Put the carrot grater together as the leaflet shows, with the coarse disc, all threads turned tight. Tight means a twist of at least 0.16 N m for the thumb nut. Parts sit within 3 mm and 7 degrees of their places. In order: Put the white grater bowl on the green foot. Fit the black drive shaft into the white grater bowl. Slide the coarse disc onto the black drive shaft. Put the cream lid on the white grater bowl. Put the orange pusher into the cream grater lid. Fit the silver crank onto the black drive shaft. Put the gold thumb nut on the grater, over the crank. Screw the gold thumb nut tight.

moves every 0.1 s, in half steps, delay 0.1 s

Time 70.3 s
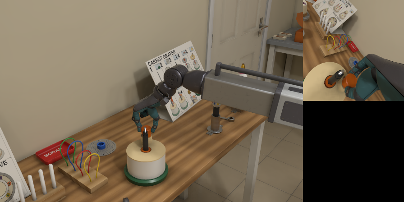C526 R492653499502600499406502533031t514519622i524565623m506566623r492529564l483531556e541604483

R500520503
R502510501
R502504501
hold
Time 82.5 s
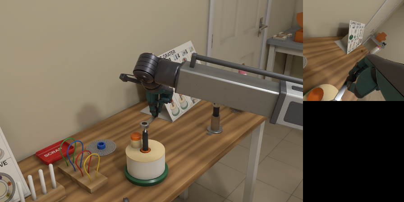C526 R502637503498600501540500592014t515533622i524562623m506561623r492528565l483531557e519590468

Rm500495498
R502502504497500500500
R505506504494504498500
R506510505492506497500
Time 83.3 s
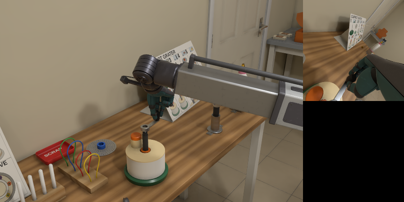C526 R503641503498600495544505590015t515532622i524563623m506561623r492529564l483532557e518592471

R502514504
R500508503
hold
R500500500
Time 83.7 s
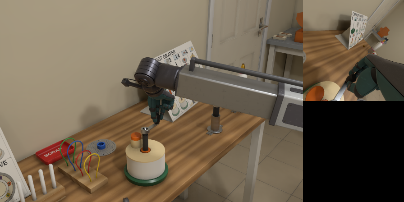C526 R503644504497600494543507590015t515532622i524563623m506561623r492529564l483532557e519594472

R498500499501500498500
R498498499504500498500
R498496499505500496500
R500500497506500495500
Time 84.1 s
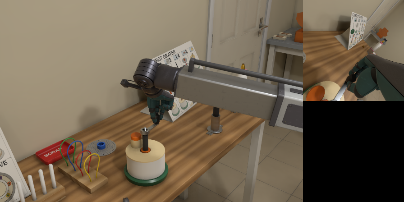C526 R503644503498600496543504590015t515532622i524563623m506561623r492529564l483532557e519595471

R500504500505500496500
R500508503
R500512503499500502500
R502510504
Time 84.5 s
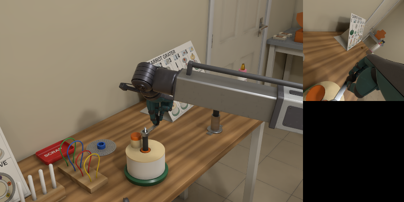C526 R502645503500600499543501590015t515533622i524563623m506561623r492529564l483532557e517596469

hold
hold
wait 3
R503500502
hold
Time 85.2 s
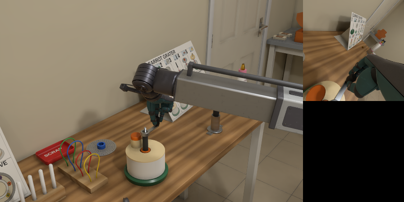C526 R503646503500600498543502590014t515533622i524563623m506562623r492529564l483532557e518597469

hold
R500500503
hold
Rt500507498i499495499m500496499
Rt500502500i500498500m500499500r500500499
R500498503t500499500i500501500m500501500r500500499l499500500
Rr499500500l500500499
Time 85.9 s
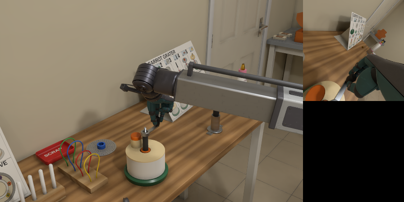C526 R503646503500600498543502590015t515532622i524563623m506562623r492529564l483532557e518597469

R500494503t500499500i500501500r499500500l501500500
R503476502m500501500r500500501l501500500
R504458505t500497500i500504500m500504500l500500501
R511450516t500494500i500509500m500507500r500500503l500499504
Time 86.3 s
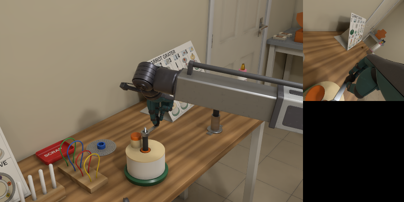C526 R503644503500600498543502590018t515531622i524565623m506563623r492529565l483531556e518595469

R522452534500498500500t500491500i500513500m500510500r500499505l500499507
R541470565500494500500t500489500i500513500m500511500r499502509l500500506
R559496591500492500500t500489500i499510499m500511500l500501508
R568514602500490500500t500492500r500502505l500501506
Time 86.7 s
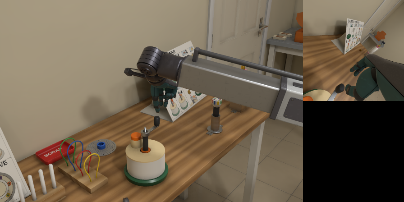C526 R508635510500600498542502591039t515522622i524578624m506574623r492529571l482531562e523588476

R568526602500490500500i500501499r500501503l500501503
R568534602500490500500r500501503l500501502
R567538602503492500500i500499500l500501502
R567540602503492500500l500501503
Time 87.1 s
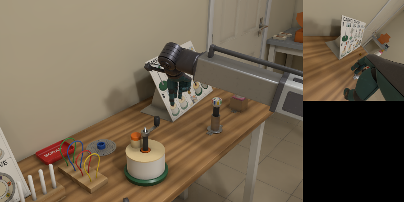C526 R522639532500600497534503594052t515514622i524582623m506581623r492531577l482532567e538592494

R564540600503490500500
R564544600502490501500
R564544600502492501500l500500501
R565546603503492500500
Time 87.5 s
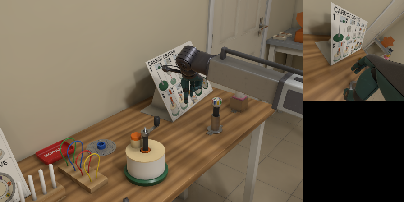C526 R537648554500600498528502596053t515514622i524582623m506581623r491532578l482533570e552600512

R563546599503492500500
R564546600503492500500
R564546600503490500500
R562546600500490500500
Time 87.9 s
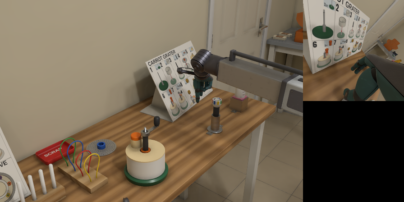C526 R551658576500600499522501598053t515514622i524582623m506581623r491532578l482532570e565608530

R562548600500492500500
R564548600503492500500
R563548599503490500500
R561546598502490501500
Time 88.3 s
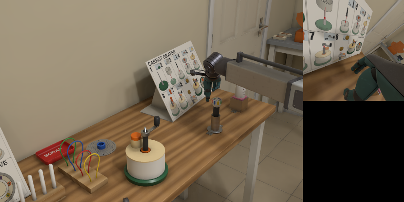C526 R565668598500600499515501599053t515514622i524582623m506581623r491532578l482532570e578617550

R559546594502492501500
R545538575503494500500
R531526552503496500500
R515514527
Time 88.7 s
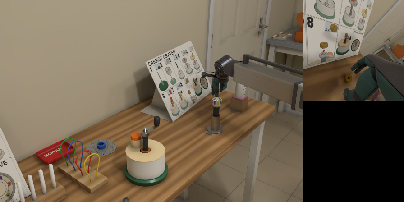C526 R577678617500600500508500600053t515514622i524582623m506581623r491532578l482532570e590625567

R504504508500498500500
hold
hold
hold
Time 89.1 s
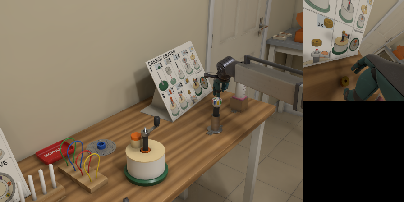C526 R579679620500600500507500600053t515514622i524582623m506581623r491532578l482532570e592627570

hold
hold
R498500499
hold
R497500500
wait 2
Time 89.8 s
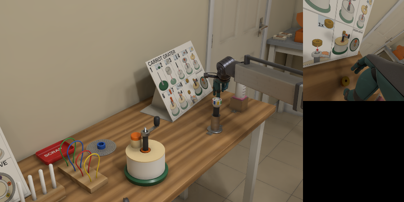C526 R579679620500600500507500600053t515514622i524582623m506581623r491532578l482532570e592627570

R497512500t500503500i500497500m500496500
R496524502t500505500i500495500m500494500
R496532502m500494500
R499536502i500495500m500495500
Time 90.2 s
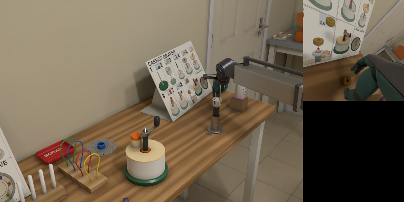C526 R579682621500600500507500600047t515516622i524579623m506578623r491532578l482532570e591629570

R499530502i500495500
R499518502t500501500
Rt500502500
Rt500502499i500499500m500499499
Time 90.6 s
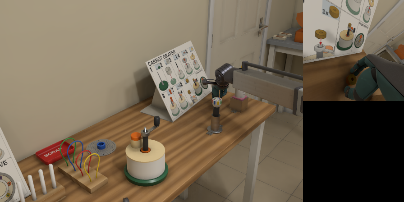C526 R578688621500600500507500600039t515519622i524573623m506573623r491532578l482532570e591634571

Rt500507499i500496500m500496499r500499498l501500499
Rt500501500i500499500m500500499r500500499l500500501
Rt500501500i500499500m500499500l500500501
R500502500t500502500i500496500m500496500
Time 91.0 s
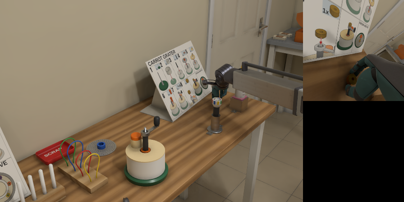C526 R578688621500600500507500600033t515523622i524571623m506571622r491531578l482532570e591635571

Rt500504500i500495500m500496501
R500502500t500504500i500494500m500496500
Rt500504500i500494500m500496500
Rt500505500i500497500m500495500
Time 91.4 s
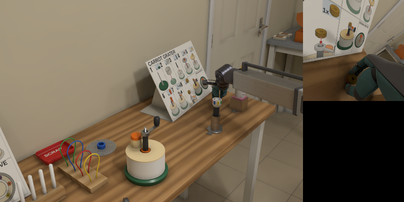C526 R578688621500600500507500600026t515525622i524566623m506567623r491532578l482532570e591635571

Rt500501500m501500500
Rt500507498i499496499m500498499r500499499l501500500
R499500502t501512496i499493498m500495497r500499496l501499497
R500490500t501516495i499491498m499493497l502499496
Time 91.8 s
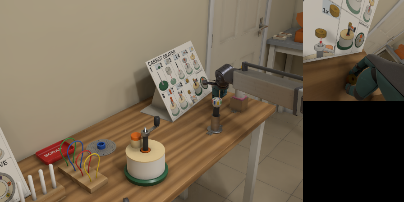C526 R578688621500600500507500600024t515526622i524564623m507566623r491531578l482532570e591635571

R500476500r500499496l502499496
R500462500m500493498r500499496l502500496
R499454502i498491498r500499496l501499496
R498468499r500499496l501499496
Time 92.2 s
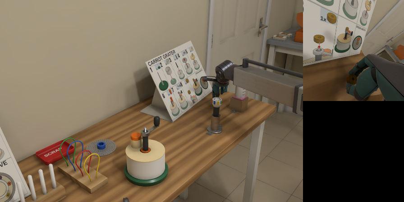C526 R578683621500600500507500600023t515527622i524564623m506565623r492530573l483531564e591631571

R498490499r500499496l501499496
Rm499493497r500499496
Rt502515495r500499496
R498498499r500499496l500501499
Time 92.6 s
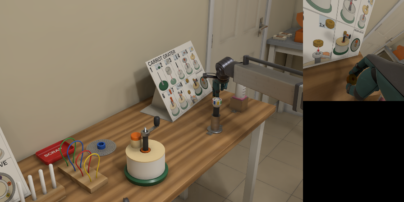C526 R578680621500600500507500600023t515527622i524564623m506565623r492529569l484530559e591627570

R491490485500494500500
R480482467500484500500r500500496l500501499
R466470443500472500500
R453462426500464500500
